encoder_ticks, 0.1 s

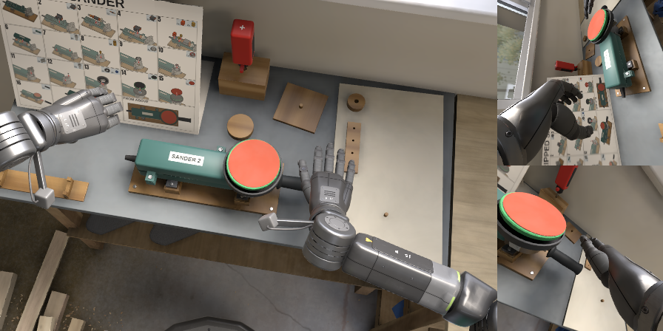R joints 80 55 -83 131 37 -82 79, 451 -176 90, 12 0 -99, 99 -1 12, 30, tips 55 104 74, 27 143 97, 4 154 102, -17 145 97, -40 122 85. L joints 136 68 -122 120 85 -46 -14, 485 258 222, 44 25 -86, -49 87 0, 63, tips 15 -8 124, 21 -86 126, 4 -86 126, -12 -86 121, -28 -88 109. Torso joints 257. Base. Camera 97 -93 1143, 36 5 -93, 16 -99 0
2956,2670,1099,3543,2474,1116,2949,30,55,104,74,27,143,97,4,154,102,-17,145,97,-40,122,85,3594,2816,656,3416,3014,1521,1891,63,15,-8,124,21,-86,126,4,-86,126,-12,-86,121,-28,-88,109,257,0,0,2048

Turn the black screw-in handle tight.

2918,2647,1079,3552,2416,1104,2984,30,55,104,74,27,143,97,4,154,101,-17,144,98,-40,122,85,3594,2816,656,3416,3014,1521,1891,63,15,-7,124,21,-86,126,4,-86,126,-13,-86,121,-28,-88,109,257,0,0,2048
